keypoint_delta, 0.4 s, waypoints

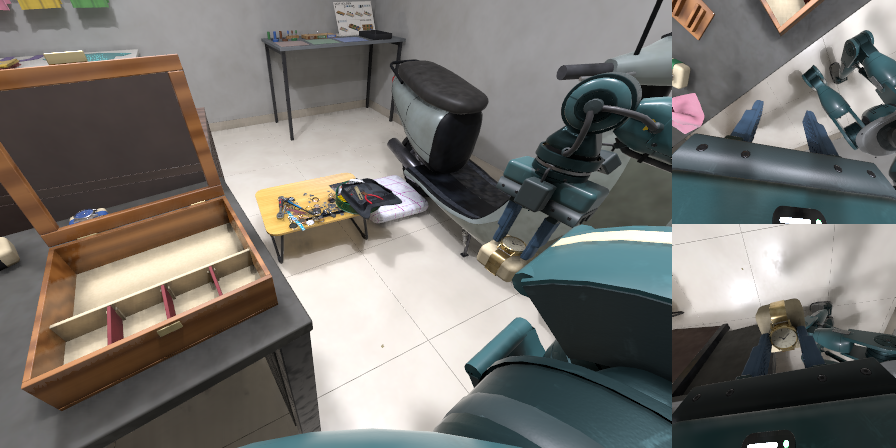R 282 310 324, -10 99 -6, 51 -1 -86, 37. L -366 208 27, 0 100 0, 96 0 -27, 56. Base. Head -34 40. Camera 442, 0 64 77, 100 0 0

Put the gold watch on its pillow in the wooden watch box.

R500500500503500495497500505 L500500500 B519568404
